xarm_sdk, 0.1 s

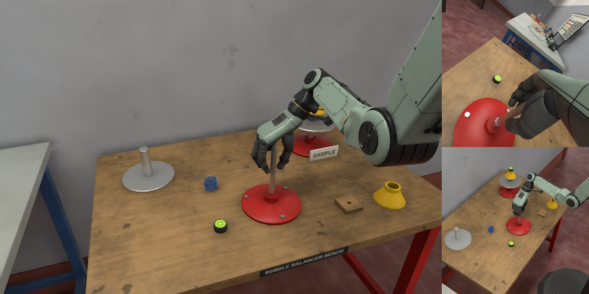R 555 88 148, 2 0 -100, 0 100 0, 23, tips 20 35 149, 31 77 150, 8 77 150, -13 49 80. Base. Camera -183 350 669, 85 -13 -51, -17 -99 -4
arm.set_servo_cartesian([554.8, 87.7, 147.9, 180.0, 0.9, -179.9])
arm.set_gripper_position(170)
arm.move_thumb(19.6, 35.0, 148.7)
arm.move_index(31.2, 77.0, 149.6)
arm.move_middle(8.1, 77.2, 149.9)
arm.move_ring(-13.4, 48.6, 79.6)
base.move(0.0, 0.0, 0.0)

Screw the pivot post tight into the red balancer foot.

arm.set_servo_cartesian([554.6, 87.9, 148.7, 179.9, 0.4, -160.9])
arm.set_gripper_position(173)
arm.move_thumb(19.5, 35.1, 148.7)
arm.move_index(31.2, 76.9, 149.6)
arm.move_ring(-13.4, 48.5, 79.0)
